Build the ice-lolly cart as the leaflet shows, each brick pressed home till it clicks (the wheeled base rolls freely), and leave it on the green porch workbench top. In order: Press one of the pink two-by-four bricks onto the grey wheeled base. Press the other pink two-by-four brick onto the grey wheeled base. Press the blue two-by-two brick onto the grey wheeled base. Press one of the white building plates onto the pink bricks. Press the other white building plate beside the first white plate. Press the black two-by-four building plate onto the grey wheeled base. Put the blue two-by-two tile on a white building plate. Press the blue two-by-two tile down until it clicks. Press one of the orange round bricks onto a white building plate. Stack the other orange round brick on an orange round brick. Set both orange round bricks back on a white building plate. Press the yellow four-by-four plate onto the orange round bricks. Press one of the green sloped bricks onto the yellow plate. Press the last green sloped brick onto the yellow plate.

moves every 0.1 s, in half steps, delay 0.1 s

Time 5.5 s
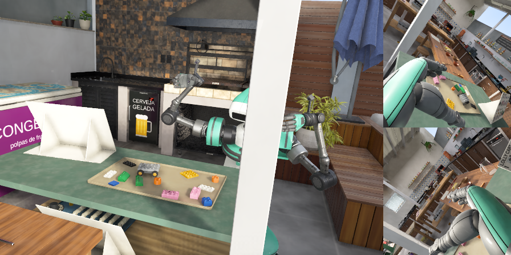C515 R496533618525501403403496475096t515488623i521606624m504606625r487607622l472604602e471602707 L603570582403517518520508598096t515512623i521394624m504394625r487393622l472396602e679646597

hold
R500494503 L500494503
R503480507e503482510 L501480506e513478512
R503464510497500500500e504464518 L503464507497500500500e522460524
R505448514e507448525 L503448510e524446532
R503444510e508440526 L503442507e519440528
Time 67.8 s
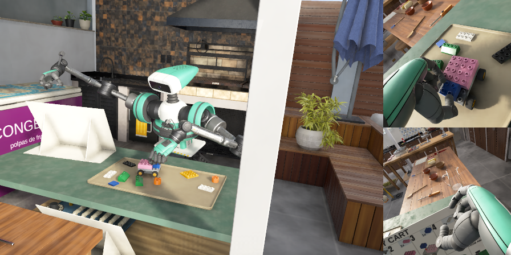C515 R322556632557557441428500430022t516521606i517573607m506544574r490540566l478539559e362570732 L470629565485598514571501571015t518474606i517432607m506455563r490458556l478458551e570611601

L499500502t500499499i500502499
Lt500500499i500499499
Lt500501499i500498499
Lt500503500i500497500
Lt500504500i500497500
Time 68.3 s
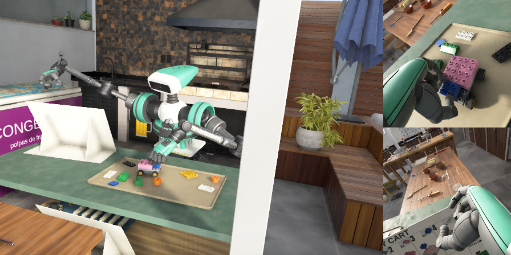C515 R322556632557557441428500430022t516521606i517573607m506544574r490540566l478539559e362569732 L469629566486598515571500571017t517475605i517431607m506455563r490458556l478458551e570612601

hold
Lm500501503r500501502l500501501
L500496500i499499501m500501507r500503503l500500503
L500482500t499500501m500501509r500502506l500501504
L500468500r500501504l501503504
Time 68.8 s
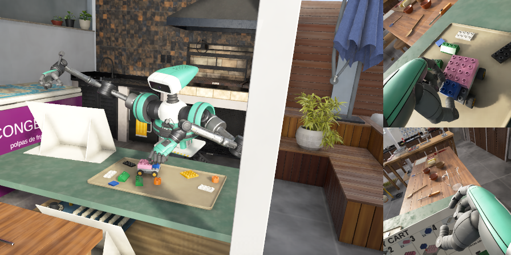C515 R322556632557557441428500430022t516521606i517573607m506544574r490540566l478539559e362569732 L469628566486598515571500571021t517478606i517428608m506456569r490460559l478459554e569612601

L500460500m500500505r500500503l501502504
L500464500r500500502l501501504
L502478501r500500502
L502492501t500501500m500500501r500500502
Lr500500502
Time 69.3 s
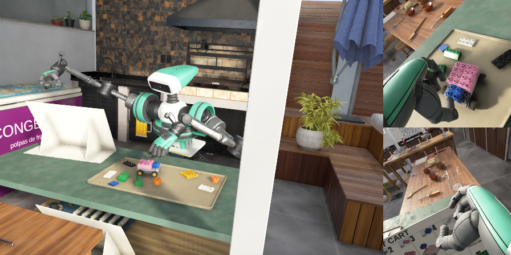C515 R322556632557557441428500430022t516521606i517573607m506544574r490540566l478539559e362569732 L469621566486598515571500571021t517478606i517428608m506457574r490460564l479461559e567611599

Lr500500502l500500501
Lr500500502
Le506488502
Le513470502
L500498500e522456504
Le519456504
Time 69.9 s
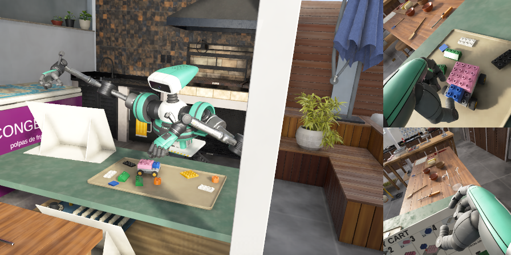C515 R322556632557557441428500430022t516521606i517573607m506544574r490540566l478539559e362569732 L469621566486598515571500571022t517479606i517428608m506457574r490460566l478461560e569606599

Le516460504
Le514464505
Le508470503
hold
hold
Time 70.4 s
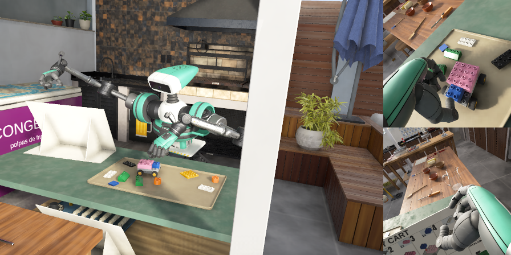C515 R322556632557557441428500430022t516521606i517573607m506544574r490540566l478539559e363569732 L469621565486598515571500571022t517479606i517428608m506457574r490460566l478461560e572598600

hold
L517500490498492499500i500499500
L536502481497480498500
L557504472495470496500
L569508466496464495500
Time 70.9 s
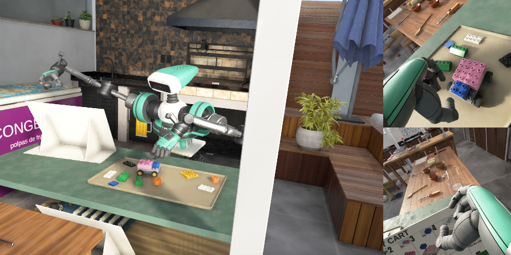C515 R322556632557557441428500430022t516521606i517573607m506544574r490540566l478539559e362569732 L475622562485598511562500578022t517479606i517427608m506457574r490460566l478461560e576596603

L583510456496456492500
L592510451497448490500
L599512448497444490500
L600512446497444490500
L596512449498448489500
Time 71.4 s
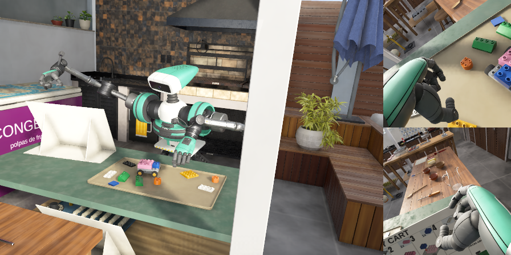C515 R322556632557557441428500430022t516521606i517573607m506544574r490540566l478539559e362569732 L499624550489599503523500597022t517479606i517427608m506457574r490460566l478461560e584588613

L589510451498450489500
L582510455500454490500
L574508459500458490500
L566508464501464491500
L558508468500468493500
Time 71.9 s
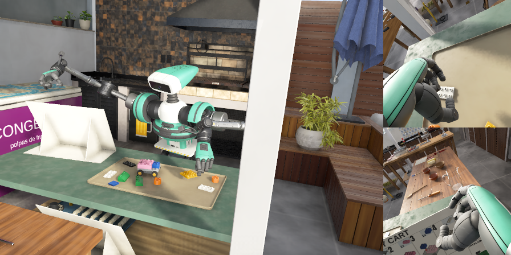C515 R322556632557557441428500430022t516521606i517573607m506544574r490540566l478539559e363569732 L519627539497600500485500599022t517479606i517427608m506457574r490460566l478461560e585587615

L549508473499472494500
L540506479501478496500
L524504488502488497500
hold
L500500500498500499500
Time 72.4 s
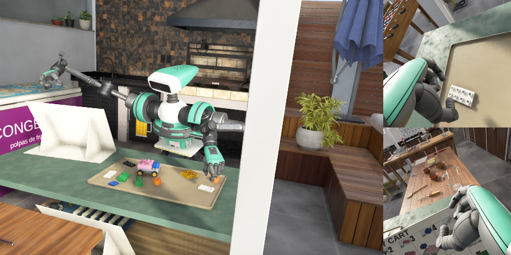C515 R322556632557557441428500430022t516521606i517573607m506544574r490540566l478539559e363569732 L528628534500600501469499595022t517479606i517427608m506457574r490460566l478461560e585588614

hold
hold
L495516504
L493534507
L493546507
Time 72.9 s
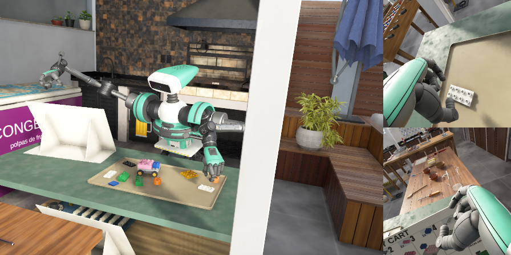C515 R322556632557557441428500430022t516521606i517573607m506544574r490540566l478539559e363569732 L527631535500600500469500595022t517479606i517427608m506457574r490460566l478461560e585588614

L498542503
L499536502
L500526500
L500514500
hold
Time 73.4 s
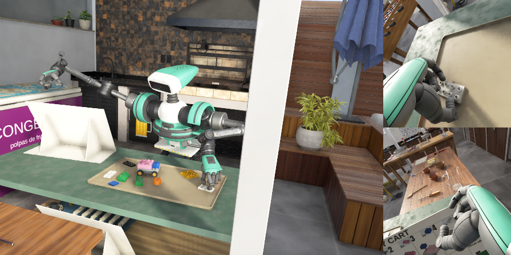C515 R322556632557557441428500430022t516521606i517573607m506544574r490540566l478539559e363569732 L526640535500600500469500595022t517479606i517427608m506457574r490460566l478461560e585588614

hold
Lt500497500i500503500
Lt501495500i501505500
Li501505500
Lt500497500i500505500
Li500505500
Lt499502500i500501500
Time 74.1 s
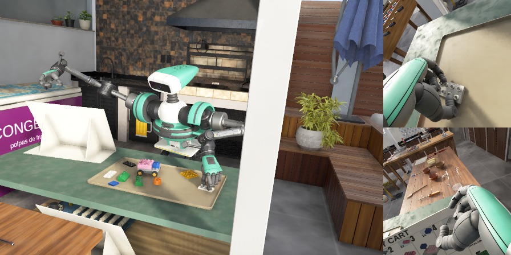C515 R322556632557557441428500430022t516521606i517573607m506544574r490540566l478539559e363569732 L526639535500600500469500595015t517475607i517432608m506457574r490460566l478461560e585588614

Lt500500499i501502498m500500499r500500499l501500499
Lt501497498i501504497m500500497r500500497l501500497
Lt501493498i501507497
Lm500500497r500500497
Lt500494498m500500497r500500497l501500497
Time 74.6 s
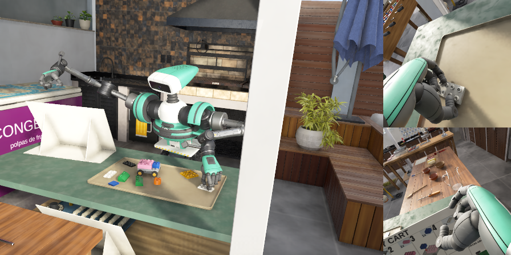C515 R322556632557557441428500430022t516521606i517573607m506544574r490540566l478539559e363569732 L526639535500600500469500595015t517475607i517433607m506457571r490460563l479461557e585588614

Lm500500497
Lm500500497r500500497
Lm500500497r500499497l500500498
hold
Li501508497m500500497r500499498l500500498
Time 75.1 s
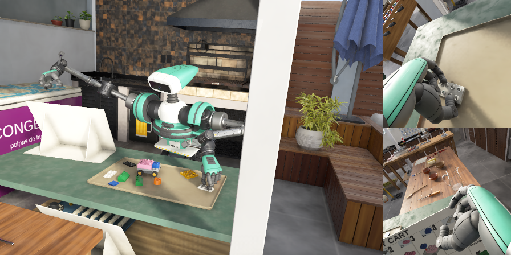C515 R322556632557557441428500430022t516521606i517573607m506544574r490540566l478539559e363569732 L526639535500600500470500595015t517475607i517433608m506456567r490460559l479461554e585588614

L502494501
L502482501m500500497r500499498l500499499
L500462500
L500444500
L488430506500504500500t499494497m500499499r499499499l500499499
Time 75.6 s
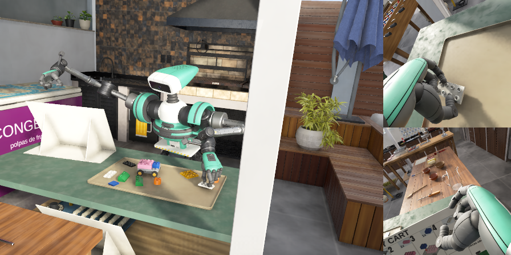C515 R322556632557557441428500430022t516521606i517573607m506544574r490540566l478539559e363569732 L526633535500600500469500595015t517475607i517433608m506456563r490459557l479460552e585588614

L468424514500514500500
L439438527500528500500
L410464539500540500500
L389488548500550500500
L382496551500552500500e468526459
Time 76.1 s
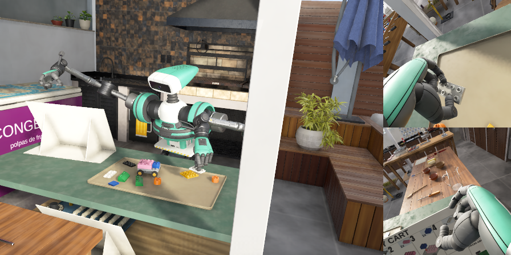C515 R322556632557557441428500430022t516521606i517573607m506544574r490540566l478539559e363569732 L509621542500600499495501600015t517475607i517433608m506455562r490458556l478459551e581592609

L382500551500554500500
L382498551500554500500
L385500550502552501500
L389498548502550501500
L398500545500546500500
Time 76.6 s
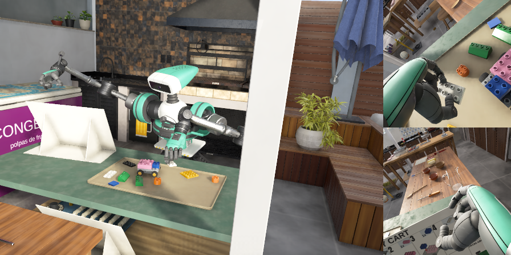C515 R322556632557557441428500430022t516521606i517573607m506544574r490540566l478539559e362570732 L480621555500600500539500592015t517475607i517433608m506455562r490458556l478459551e569599597

L405500543499544502500
L414500537499538502500
L424500534500534503500
L436502528502530501500
L445506525500526500500e464506484
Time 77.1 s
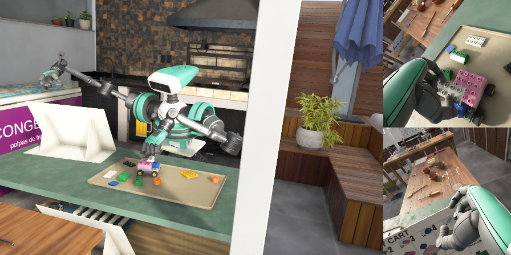C515 R322556632557557441428500430022t516521606i517573607m506544574r490540566l478539559e362570732 L459621564500600500567500574015t517475607i517433608m506455562r490458556l478459551e554605589

L460510518499518502500
L475516511499510502500
L488518506502506501500
hold
hold
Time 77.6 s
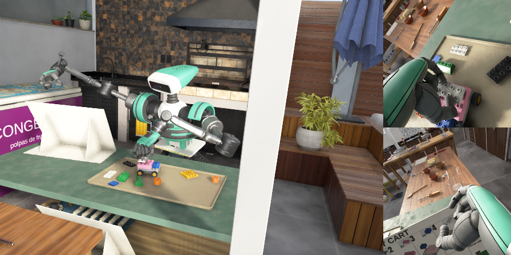C515 R322556632557557441428500430022t516521606i517573607m506544574r490540566l478539559e362569732 L453624567500600500574500567015t517475607i517433608m506455562r490458556l478459551e551606588

hold
hold
L498502499500496500500
L496504495500494500500
L497506498500494500500
L498508499
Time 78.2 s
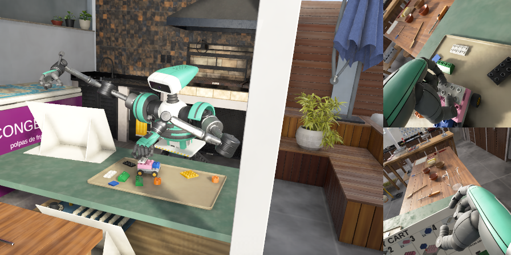C515 R322556632557557441428500430022t516521606i517573607m506544574r490540566l478539559e362569732 L452625566500600500572500569015t517475607i517433608m506455562r490458556l478459551e550607588

L500510500
L502510501
L502510501
hold
hold
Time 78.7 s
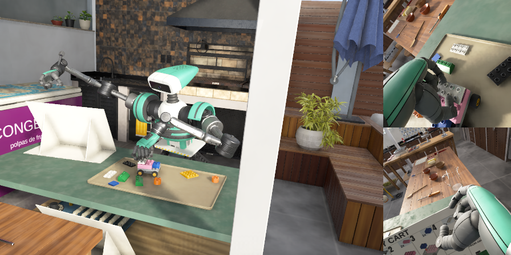C515 R322556632557557441428500430022t516521606i517573607m506544574r490540566l478539559e362569732 L452626566499600500572501570015t516475606i517433608m506455562r490458556l478459551e551607588

hold
L500502500
L502498501
L502494501
L502490501
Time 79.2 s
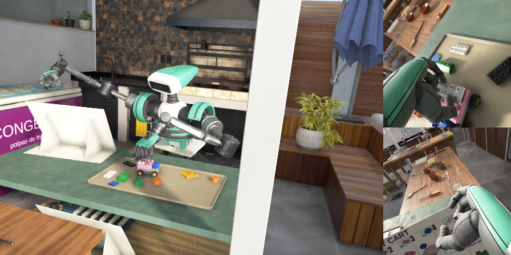C515 R322556632557557441428500430022t516521606i517573607m506544574r490540566l478539559e362570732 L452626566500600500572500570015t516475606i517433608m506455562r490458556l478459551e550607588

L500490500
hold
hold
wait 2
L500500503
L502502504500502500500
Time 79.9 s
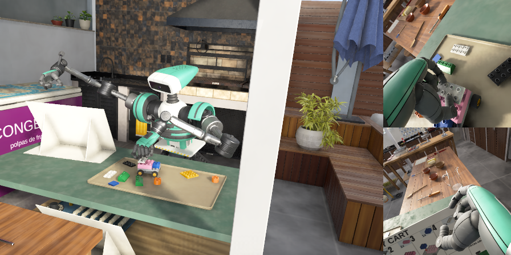C515 R322556632557557441428500430022t516521606i517573607m506544574r490540566l478539559e362569732 L452625566500600500572500570015t516475607i517433608m506455562r490458556l478459551e550607588

L502504504
L502506501
L500508500
L500508500
hold
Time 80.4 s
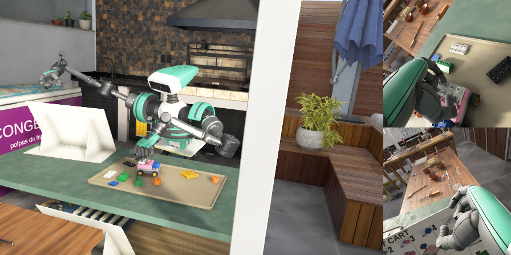C515 R322556632557557441428500430022t516521606i517573607m506544574r490540566l478539559e362569732 L453626567500600500572500569015t517475607i517433608m506455562r490458556l478459551e551607588

hold
hold
L502506501
L502512501
L500518500
L499524502
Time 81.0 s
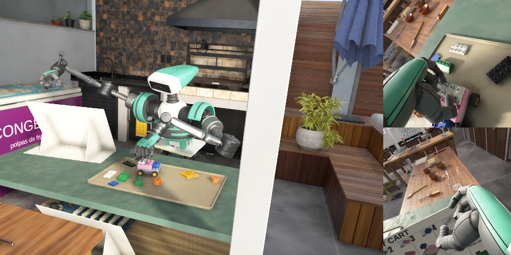C515 R322556632557557441428500430022t516521606i517573607m506544574r490540566l478539559e362569732 L453626567499600500572501569015t516475606i517432607m506455562r490458556l478459551e551607588

L500528500501500498500
L502532501
L503534500
L503536500
L503538500
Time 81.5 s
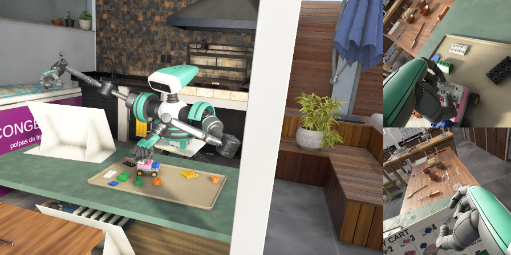C515 R322556632557557441428500430022t516521606i517573607m506544574r490540566l478539559e362569732 L452627567498600499572502569016t516474605i517431606m506455562r490458556l478459551e551608589

hold
L501538498t501495501r500499499l500499500
L501540498
L503540500
hold
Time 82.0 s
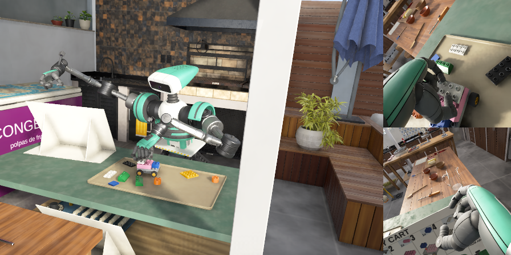C515 R322556633557557441428500430022t516521606i517573607m506544574r490540566l478539559e362570732 L452627567498600499572502569016t516474604i517431606m506455562r490457556l478458551e551608589

hold
hold
L500506497
L501508498
L500498500
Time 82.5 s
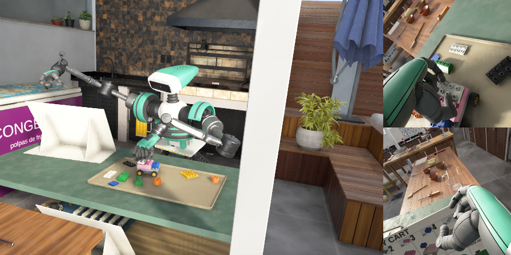C515 R322556632557557441428500430022t516521606i517573607m506544574r490540566l478539559e362570732 L452626567499600500572500569016t516475606i517432607m506455562r490457556l478458551e550608588

L503488502
L503486502
hold
hold
hold
